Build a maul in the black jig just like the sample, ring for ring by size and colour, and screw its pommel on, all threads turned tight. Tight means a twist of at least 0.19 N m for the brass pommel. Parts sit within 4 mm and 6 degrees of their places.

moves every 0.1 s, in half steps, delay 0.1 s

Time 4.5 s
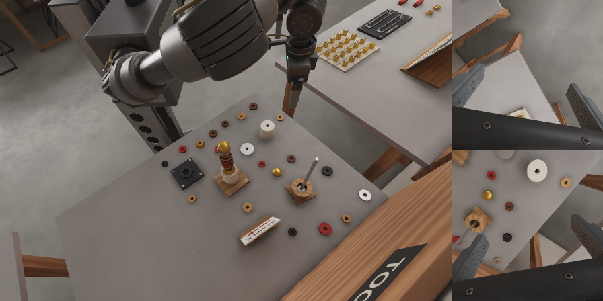C558 R534621367500600500512500599110e495544325 L539630466500600500512500599110e516555525

R496498499 B500500419
B500500416
B500500415
R500500500 B500500415
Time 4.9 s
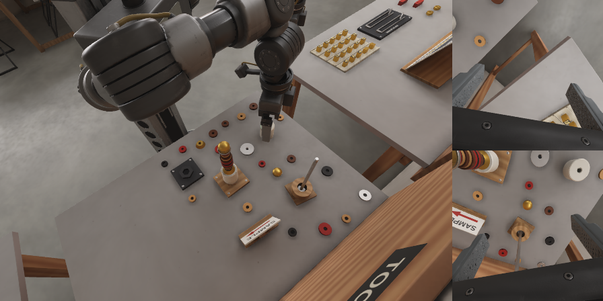C558 R515620340500600500535500594110e468544308 L544630434500600500535500594110e535554498

B500500416
B500500419
B500500420
B500500423
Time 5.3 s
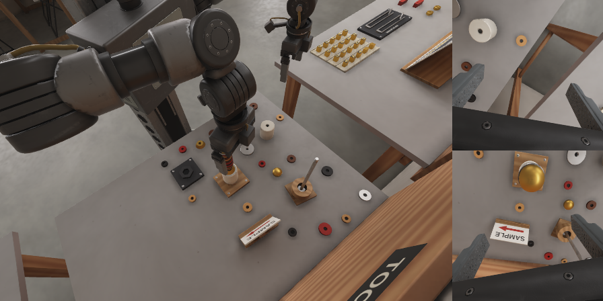C558 R491620318500600500557500582110e437544298 L542630402500600500557500582110e548554466

B500500428
B500500435
L500500502 B500500442
B500500448
